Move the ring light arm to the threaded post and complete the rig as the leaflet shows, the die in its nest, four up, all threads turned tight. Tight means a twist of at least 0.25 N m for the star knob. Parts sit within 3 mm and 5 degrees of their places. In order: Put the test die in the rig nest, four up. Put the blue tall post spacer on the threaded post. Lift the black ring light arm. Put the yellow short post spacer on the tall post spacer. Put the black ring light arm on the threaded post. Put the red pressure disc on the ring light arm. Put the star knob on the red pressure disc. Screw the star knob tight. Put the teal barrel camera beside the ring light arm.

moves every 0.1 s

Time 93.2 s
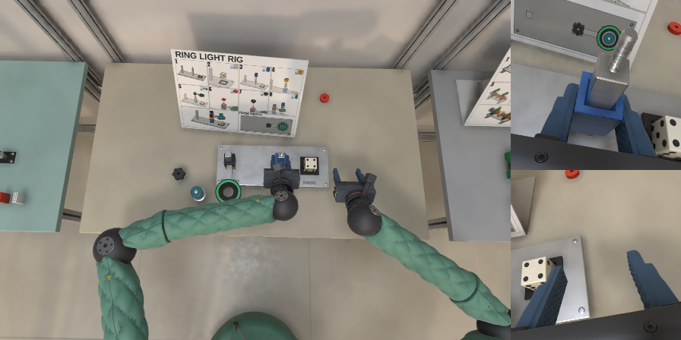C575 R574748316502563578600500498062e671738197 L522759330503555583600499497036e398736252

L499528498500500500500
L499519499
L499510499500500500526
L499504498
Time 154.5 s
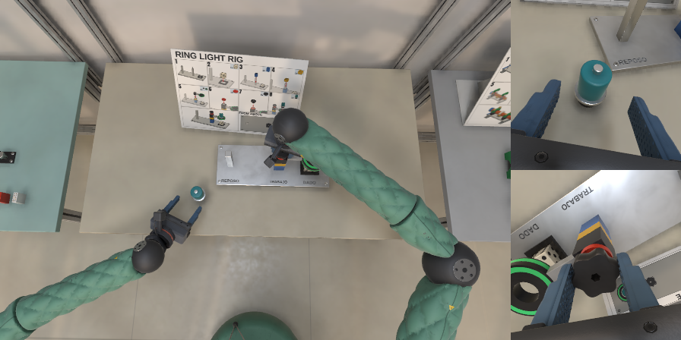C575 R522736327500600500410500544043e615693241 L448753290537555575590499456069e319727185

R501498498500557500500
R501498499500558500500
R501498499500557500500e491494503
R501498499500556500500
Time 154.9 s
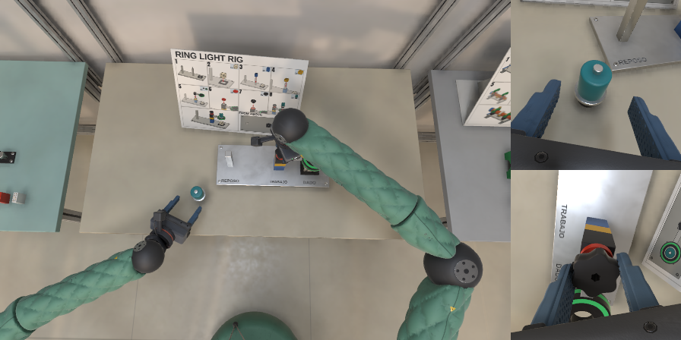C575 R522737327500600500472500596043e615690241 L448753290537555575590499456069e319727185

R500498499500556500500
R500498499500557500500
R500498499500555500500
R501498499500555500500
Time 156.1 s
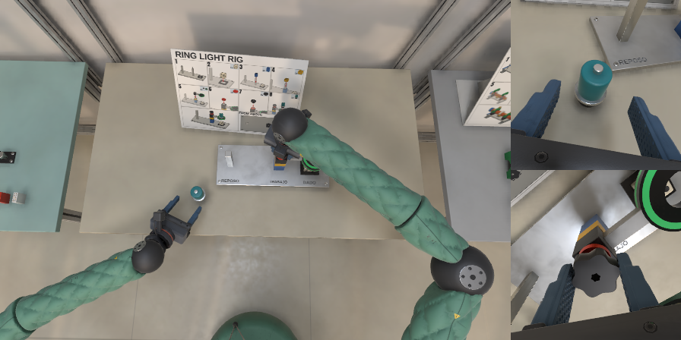C575 R522737327500600499584499446043e613680239 L448753290537555575590499456069e319727185

R501498500500559500500e491491501
R501498500500558500500
R502498500500558500500
R502498499500555500513
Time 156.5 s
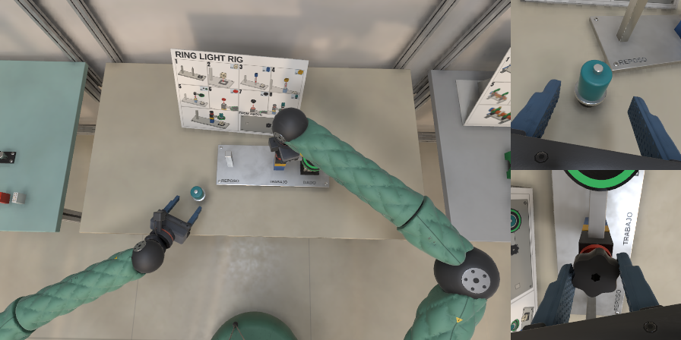C575 R521737327499600499515499401043e613675238 L448753290537555575590499456069e319726185

R502498499500535500500
hold
hold
hold
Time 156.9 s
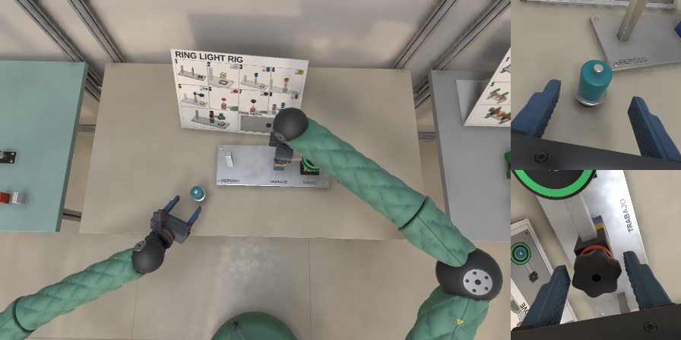C575 R522737327499600500484499401056e612674237 L448753290537555575590499456069e319726185

hold
R500498499500477500500
R501499499500453500500
R502500499500443500500e495515507
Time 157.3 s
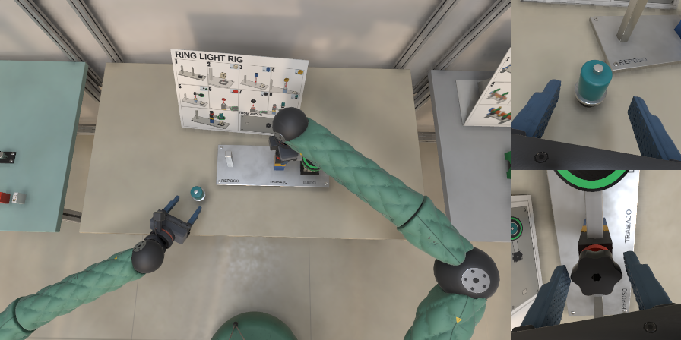C575 R522737327500600499527499404056e613676238 L448753290537555575590499456069e319726185

R501499499501442500500
R501498498501442500500
R501498498500444500500
R502498499500444500500
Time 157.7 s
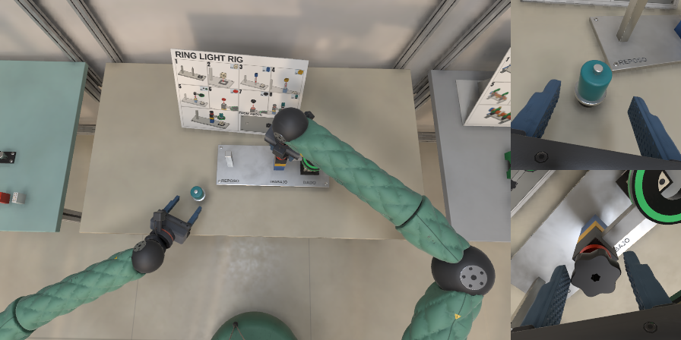C575 R522736327500600499589500455056e614680239 L448753290537555575590499456069e319727185

R501499499500443500500
R501499499500444500500e494512506
R501499499500443500500
R501498499500445500500
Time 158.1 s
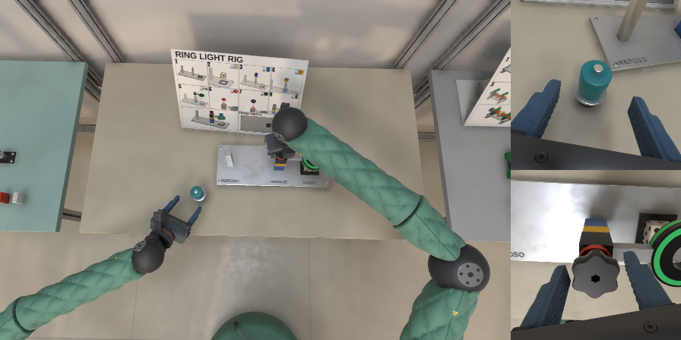C575 R522737327501600499594499534056e614684240 L448753290537555575590499456069e319726185

R501499498500444500500
R501498499500444500500
R501499499500444501500e494509505
R501499499500444501500
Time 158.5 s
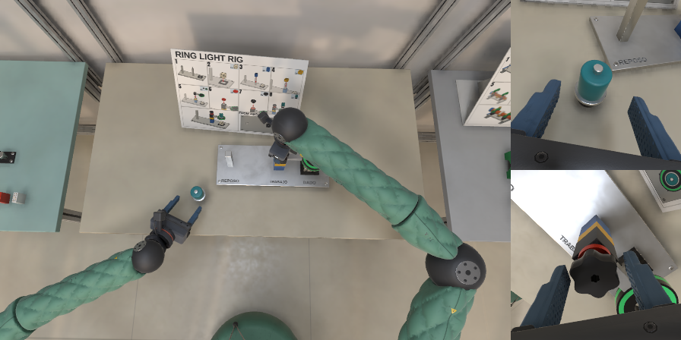C575 R522737327501600500541500591056e615688240 L448753290537555575590499456069e319727185

R501498498500443500500
R500499498500443500500
R500498499500443500500
R501499499500444500500
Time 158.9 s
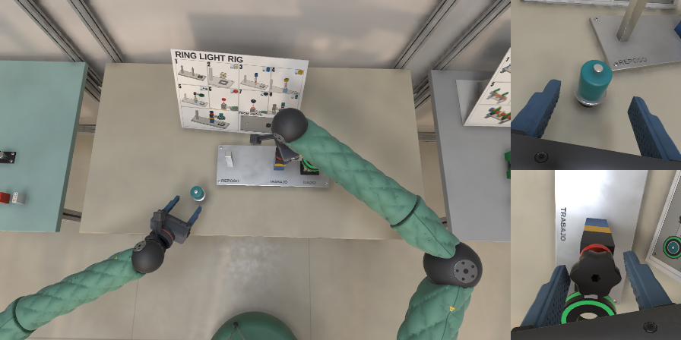C575 R522736327501600500461500592056e615691241 L448753290537555575590499456069e319727185

R501498499500444500500e494508504
R501499499500444500500
R501498499500443501500
R501499499500445500500
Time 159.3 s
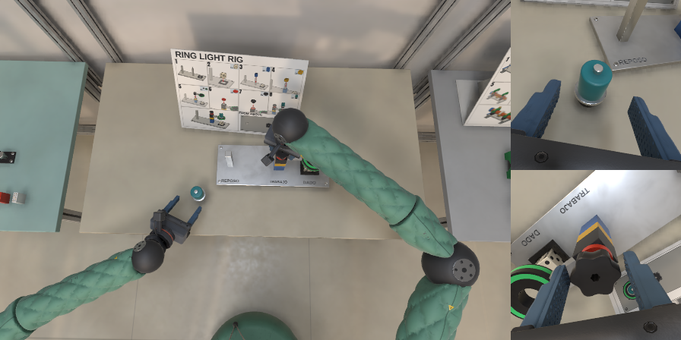C575 R522736327500600500406500535056e615693241 L448753290537555575590499456069e319727185

R501499499500448500460
R501499499500466500460
R501498499500488500460
R501498498501498500500
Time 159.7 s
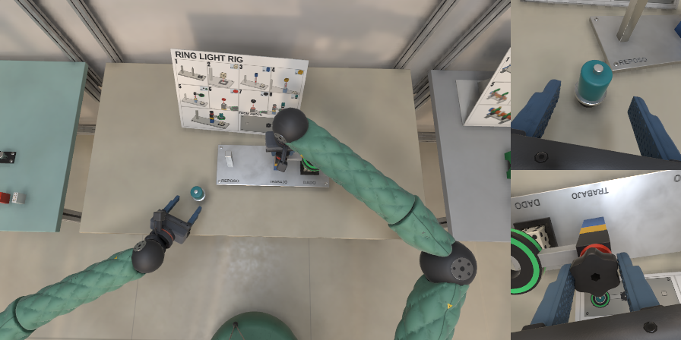C575 R522737327500600500400500496043e615695242 L448753290537555575590499456069e319727185

R501498498501500500490
R501498498500500500490
R501498498500504500490
R501498498500523500500e493499503
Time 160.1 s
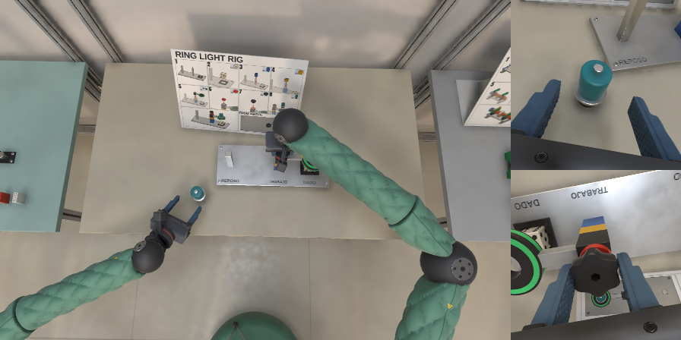C575 R522737327500600501400500500043e616695242 L448753290537555575590499456069e319727185

R501498498500543500500
R501498498500554500500
R501498498500557500500e493497502
R501498498500557500500
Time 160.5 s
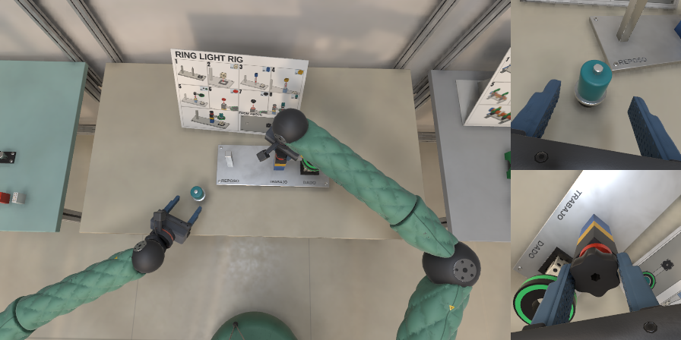C575 R522737327500600501428500569043e615693241 L448753290537555575590499456069e319726185

R501498498500557500500
R500498498500557500500
R500498499500556500500e492495502
R500498499500557501500
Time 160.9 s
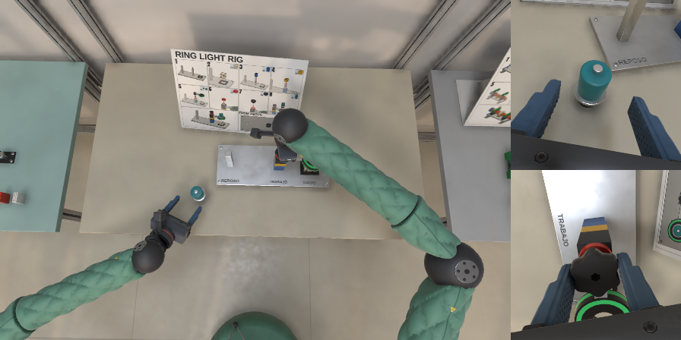C575 R522737327501600500500500600043e615690241 L448753290537555575590499456069e319726185

R500498499500557500500
R500498499500557500500
R500498499500556500500e492495502
R500498500500557501500
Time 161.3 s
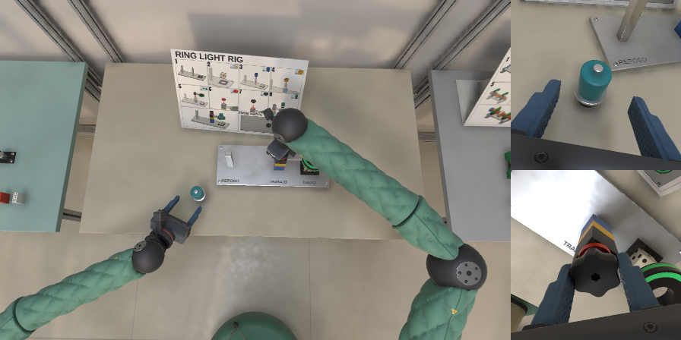C575 R522737327501600499574500567043e614687240 L448753290537555575590499456069e319726185

R500498500500556500500
R501498500500556500500
R501498500501556500500e493494501
R501498500501557500500
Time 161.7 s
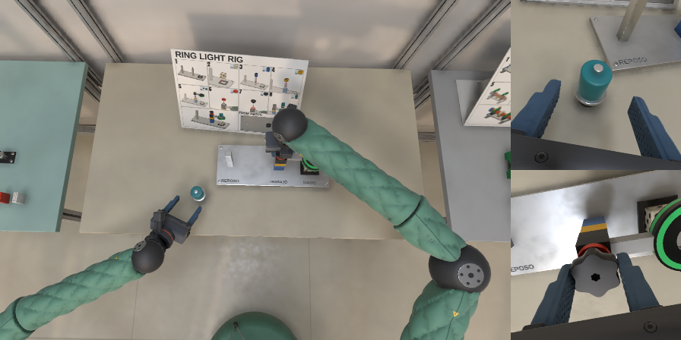C575 R522737326500600499600500494043e614684240 L448753290537555575590499456069e319727185

R501498500501557500500
R501498500501557500500
R501498500500557500500e491492501
R501498500500557500500
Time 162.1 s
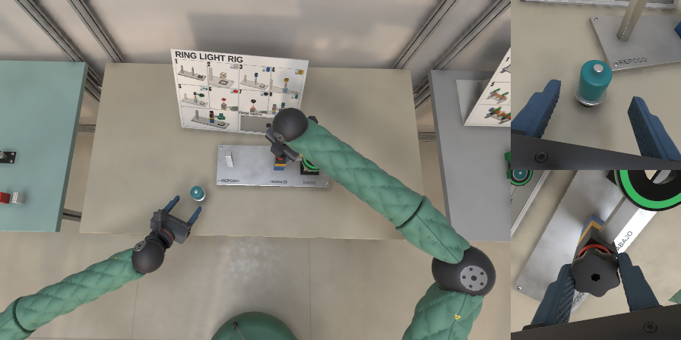C575 R522737327500600499565500424043e613680239 L448753290537555575590499456069e319727185

R501498500500558500500
R501498499500559500500
R501498499500556500490
R501498499500538500490
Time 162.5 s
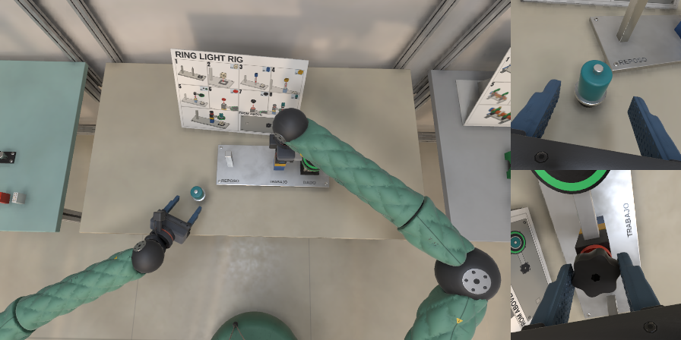C575 R522737327499600500491500400043e613675237 L448753290537555575590499456069e319727185

R502498499500517500490
R502498499500504500490
hold
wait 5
L505507508
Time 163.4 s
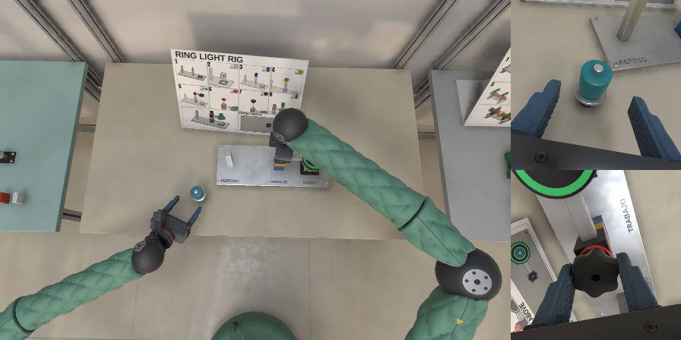C575 R521737327499600500485500401042e613674237 L448753290537555575590499456069e319727185

L509516517500501501500
L512521522499501501500
R502498499 L512518522
L511516519
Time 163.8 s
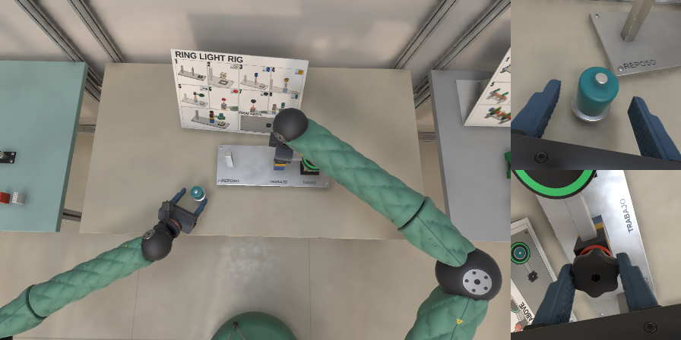C575 R522737327499600500484500401042e613674237 L452761299537556574589500455069e324731193

L509513516
L506506509
hold
hold
